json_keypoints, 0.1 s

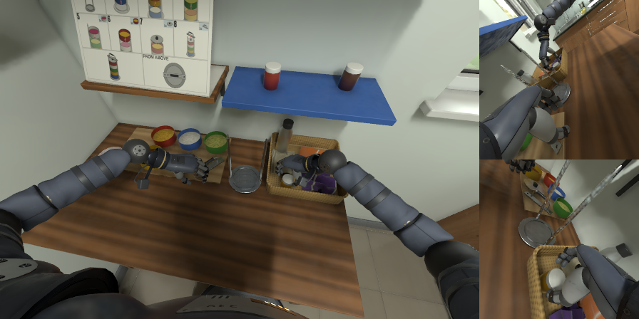R 539 -118 77, 0 0 -100, 67 75 0, 57, tips 15 11 124, 24 82 125, 7 83 125, -10 40 66, -22 39 59. L 458 218 113, 6 -17 -98, -29 94 -18, 40, tips 15 -20 125, 21 -75 125, 4 -75 125, -13 -75 122, -28 -77 109. Base. Head 8 52. Camera 125 11 698, 61 9 -79, 14 -99 0
{"right": {"points": [539.4, -117.7, 197.5, 513.4, -146.6, 77.7, 564.4, -89.5, 77.3], "thumb": [14.9, 11.0, 124.4], "index": [24.2, 82.5, 125.2], "middle": [6.7, 82.8, 125.3], "ring": [-9.9, 40.2, 65.6], "little": [-21.5, 39.1, 59.4]}, "left": {"points": [451.2, 238.7, 230.9, 449.2, 246.6, 107.5, 466.6, 190.2, 118.2], "thumb": [14.6, -19.6, 124.6], "index": [21.4, -74.6, 125.2], "middle": [4.2, -74.8, 124.9], "ring": [-12.8, -75.0, 121.8], "little": [-28.0, -77.0, 108.9]}, "base": [0.0, 0.0, 0.000], "head": [0.140, 0.908]}

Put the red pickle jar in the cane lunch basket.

{"right": {"points": [539.7, -117.7, 214.5, 512.4, -147.8, 94.7, 565.7, -88.1, 94.3], "thumb": [14.9, 9.0, 124.4], "index": [24.2, 83.7, 125.2], "middle": [6.7, 84.0, 125.4], "ring": [-10.0, 40.0, 65.7], "little": [-21.4, 38.9, 59.3]}, "left": {"points": [451.1, 238.7, 230.9, 449.1, 246.7, 107.5, 466.6, 190.0, 118.2], "thumb": [14.7, -19.9, 124.6], "index": [21.3, -74.6, 125.2], "middle": [4.3, -74.9, 124.9], "ring": [-12.7, -75.1, 121.8], "little": [-27.9, -77.2, 108.9]}, "head": [0.142, 0.908]}
